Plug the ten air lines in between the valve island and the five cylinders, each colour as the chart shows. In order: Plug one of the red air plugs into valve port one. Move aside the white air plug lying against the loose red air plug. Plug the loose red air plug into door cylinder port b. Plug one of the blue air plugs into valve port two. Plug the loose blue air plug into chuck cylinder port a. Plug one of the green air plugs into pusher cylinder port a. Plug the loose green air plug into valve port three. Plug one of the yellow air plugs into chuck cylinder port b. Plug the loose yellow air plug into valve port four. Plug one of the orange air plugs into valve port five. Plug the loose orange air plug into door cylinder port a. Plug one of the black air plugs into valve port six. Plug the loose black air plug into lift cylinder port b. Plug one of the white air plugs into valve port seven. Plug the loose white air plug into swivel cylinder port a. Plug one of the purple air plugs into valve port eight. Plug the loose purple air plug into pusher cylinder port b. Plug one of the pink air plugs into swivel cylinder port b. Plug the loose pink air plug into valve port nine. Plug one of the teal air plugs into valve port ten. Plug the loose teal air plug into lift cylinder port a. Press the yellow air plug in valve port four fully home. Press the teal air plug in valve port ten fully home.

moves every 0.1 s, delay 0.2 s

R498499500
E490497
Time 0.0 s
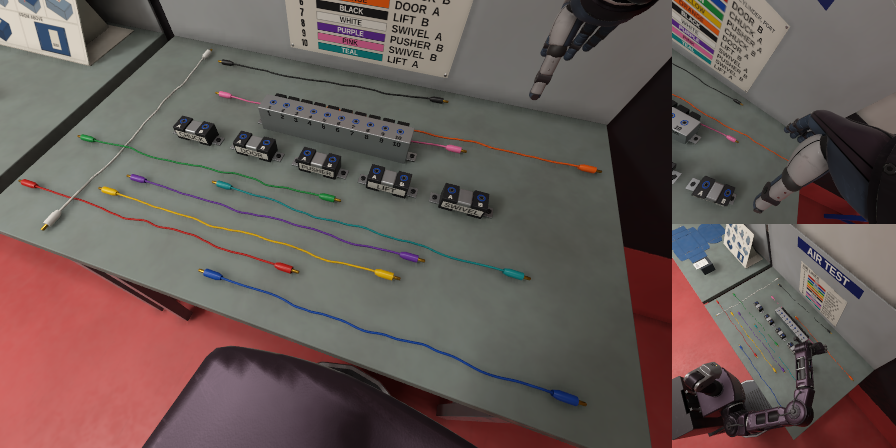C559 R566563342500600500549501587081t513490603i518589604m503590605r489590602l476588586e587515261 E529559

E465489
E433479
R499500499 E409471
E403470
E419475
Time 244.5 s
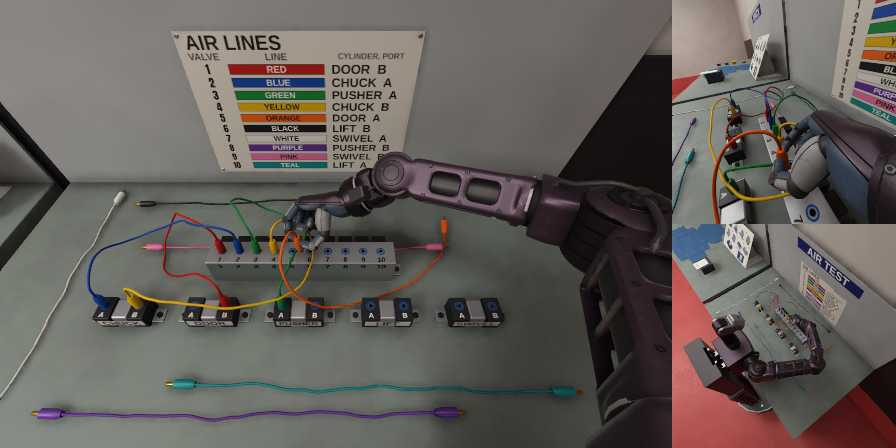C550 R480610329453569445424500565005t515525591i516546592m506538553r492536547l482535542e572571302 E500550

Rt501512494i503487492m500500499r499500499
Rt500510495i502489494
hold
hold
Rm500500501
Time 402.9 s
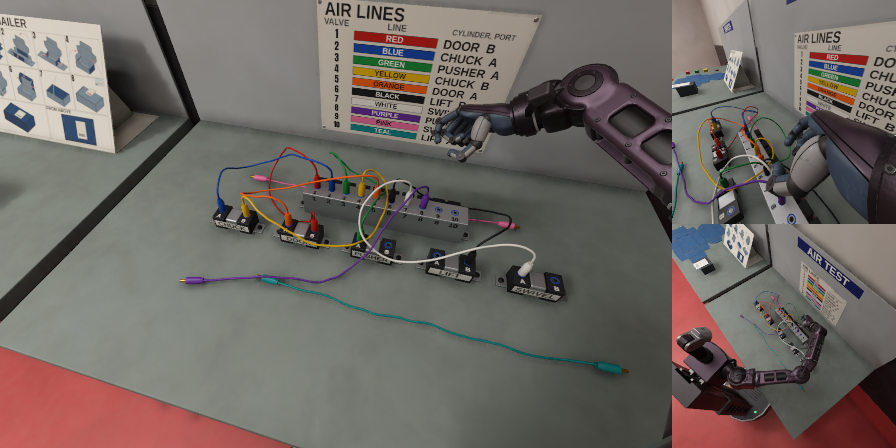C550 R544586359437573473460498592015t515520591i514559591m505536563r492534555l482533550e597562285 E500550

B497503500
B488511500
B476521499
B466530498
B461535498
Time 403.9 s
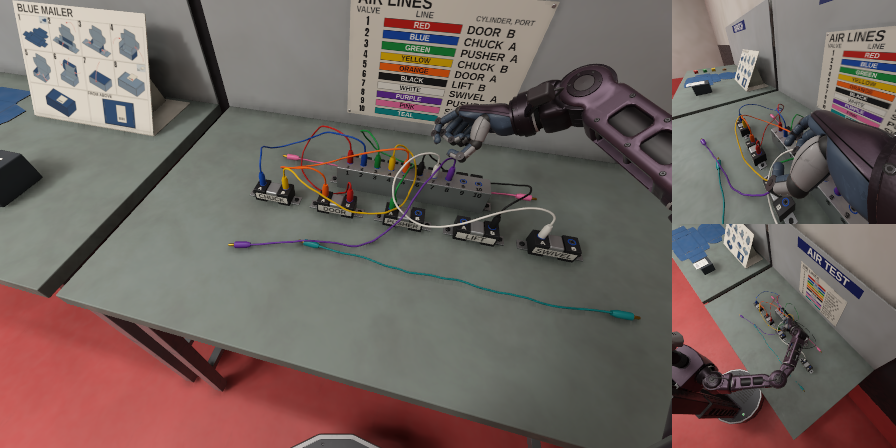C550 R545586359437573474460498592015t515520591i514559591m505536563r492534555l482533550e598562286 E500550

hold
hold
hold
hold
hold
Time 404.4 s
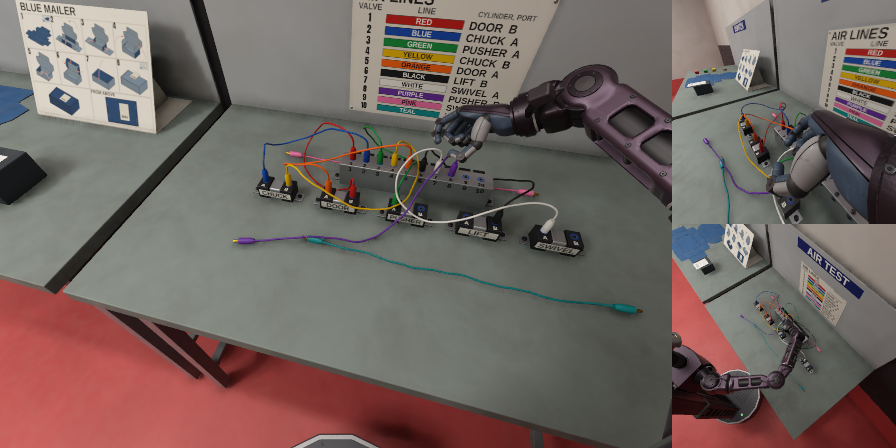C550 R544586359436572473460498592015t515520591i514559591m505536563r492534555l482533550e596562285 E500550

hold
R485500498500501499500
R469499496501502498500
R452498494501503497500
R444498494501504496500
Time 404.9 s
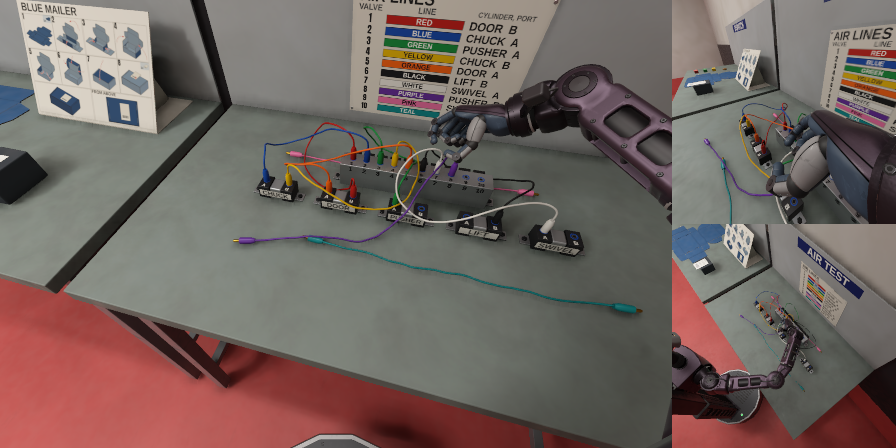C550 R539586359437573474461499592015t515520591i514559591m505536563r492534555l482533550e596562286 E500550

R438499494501504496500e487489514
R438499493501504496500e483487517
R438499493501504496500e479484520
R437499493501504496500
R437499493501504496500
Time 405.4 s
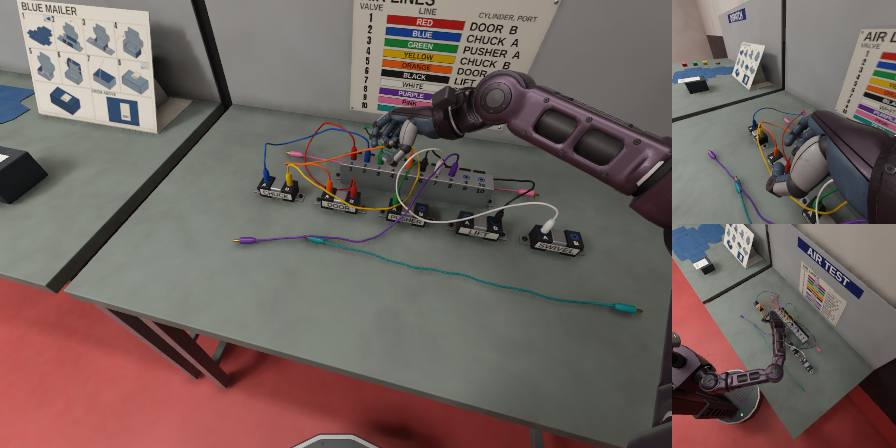C550 R510586356441578479467500594015t515520591i514559591m505536563r492534555l482533550e589556293 E500550

R438499493501504496500
R439501493502504496500
R441506493502504496500
R447516492501505495500
R454526492501505495500e459505515
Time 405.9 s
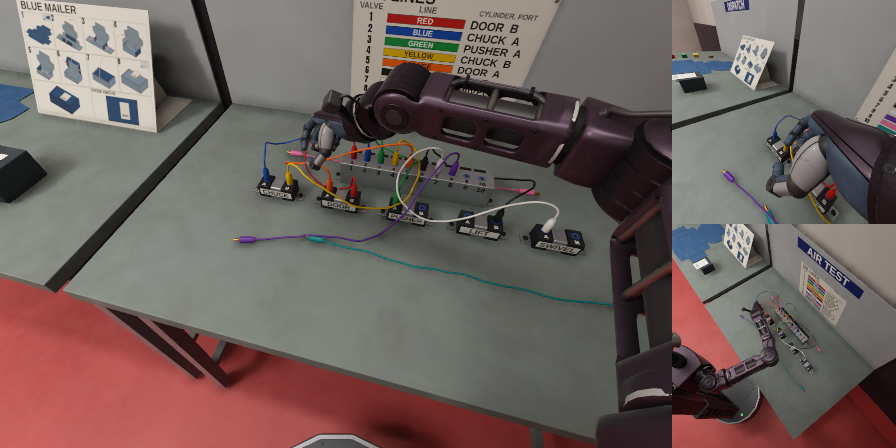C550 R484586354445582484472500596015t515520591i514559591m505536563r492534555l482533550e575551303 E500550

R465536493501505495500
R474542494502505496500
R481546494501505496500
R484546494501504496500
R485547494501504496500e478527501
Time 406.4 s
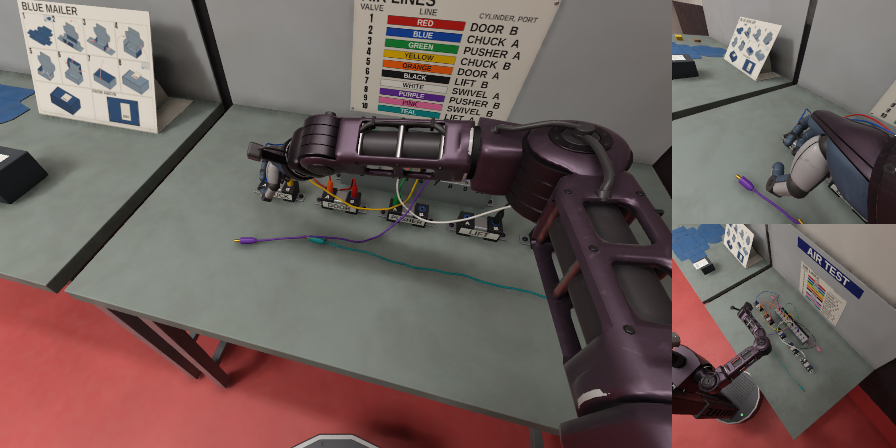C550 R465605351451587490481500598015t515520591i514559591m505536563r492534555l482533550e554559310 E500550

R485545494502504496500e479527499
R488536495502503496500e480521499
R491525496501502497500
R496512497
R498504498500501500500
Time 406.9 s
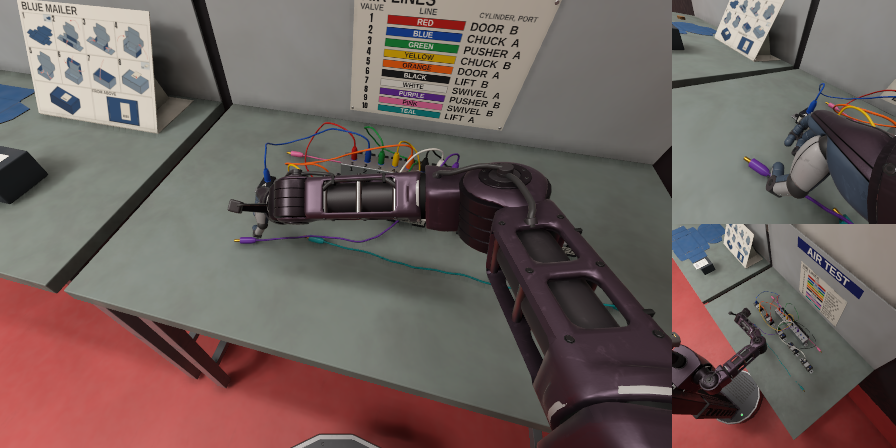C550 R459625349456590494486500599015t515520591i514559591m505536563r492534555l482533550e545570310 E500550

hold
hold
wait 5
R501500499
hold
hold
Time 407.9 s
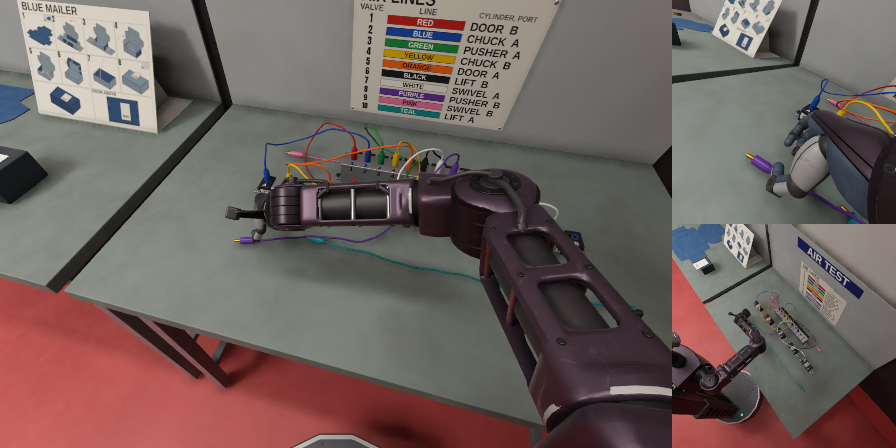C550 R459626349456590495487500599015t515520591i514559591m505536563r492534555l482533550e544571309 E500550

hold
R496505498
R493511498
R490517497
R489519498
R490517498
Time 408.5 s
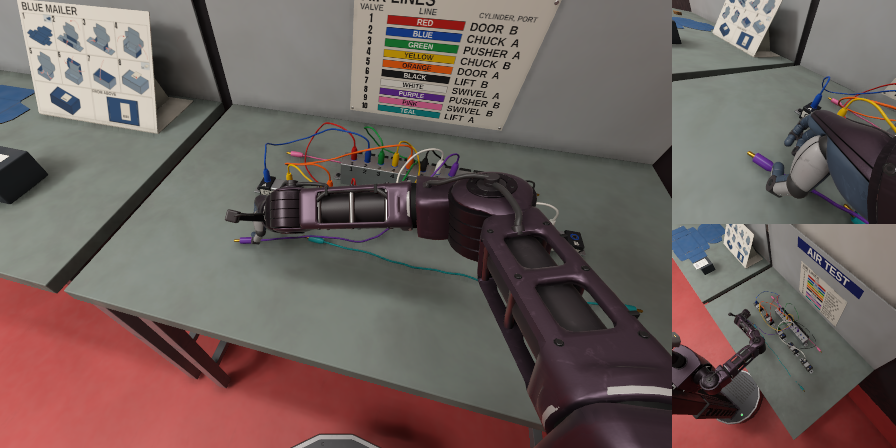C550 R458628349456590494487500599015t515520591i514559591m505536563r492534555l482533550e543573309 E500550

R494514498
R497508498
R498506499
hold
hold
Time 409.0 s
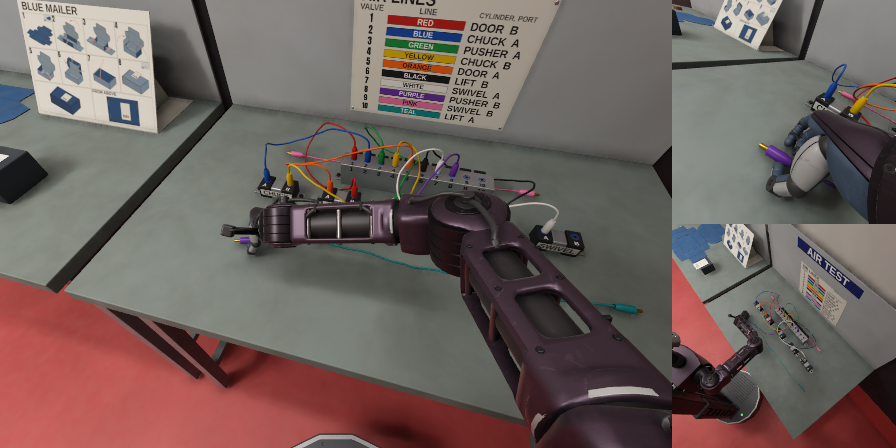C550 R454636348456590494487500599015t515520591i514559591m505536563r492534555l482533550e539578307 E500550

Rt499500500
Rt500505500i501495500
hold
Ri501495500
Ri500495500
Ri500495500
